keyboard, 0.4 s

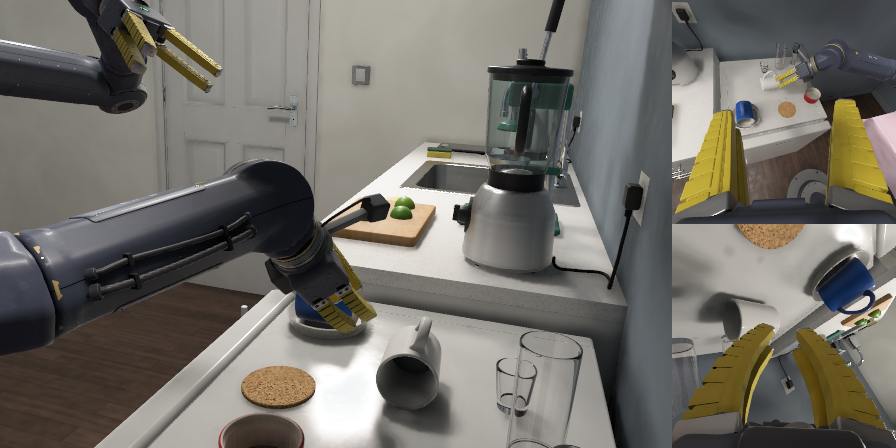R 34 310 704, 42 69 59, -36 -47 81, 27. L -221 38 890, 68 52 -52, -48 -21 -85, 110. Camera 438, 1 28 96, 100 -4 0

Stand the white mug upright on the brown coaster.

R> d41 r10 s15 k17 q26 l20 z67
